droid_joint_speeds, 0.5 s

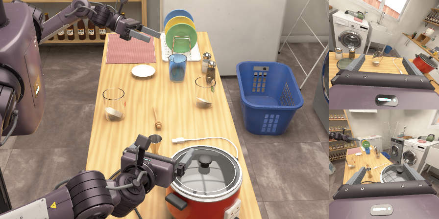R joints -22 57 37 120 -55 33 -127, 453 -255 1127, 49 85 -20, 87 -49 4, 110. L joints -29 39 52 121 -56 12 -108, 470 387 1099, 87 -45 -21, -38 -87 31, 110. Torso joints 749. Camera 368 -995 1771, 9 81 -58, 99 -10 1

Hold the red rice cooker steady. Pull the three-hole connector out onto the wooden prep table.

[-0.01, 0.01, 0.02, 0.13, -0.02, -0.18, 0.11, 0.36, 0.10, 0.15, -0.26, 0.10, 0.07, -0.23, 0.07, 0.36, 0.000]
